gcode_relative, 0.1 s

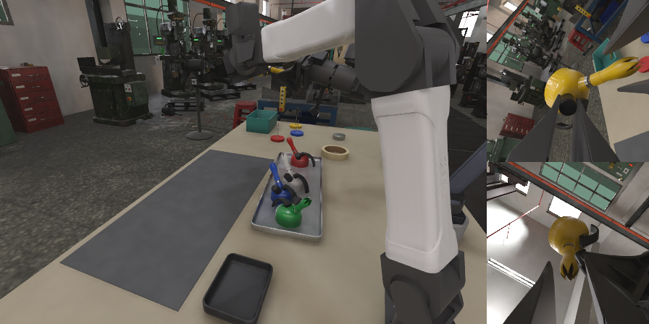R 415 -120 297, 97 -8 23, 20 79 -58, 36. L 467 -90 323, 41 -90 -18, -37 2 -93, 18. Camera 178 583 363, 41 -81 -43, -89 -46 1

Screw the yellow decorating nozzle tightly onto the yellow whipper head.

T1 G91 G1 X0.4 Y1.4 Z-0.7 A-12.1 B0.7 C-2.6 S36.1
T2 G91 G1 X0.0 Y0.0 Z0.0 A0.0 B0.0 C0.0 S7.7
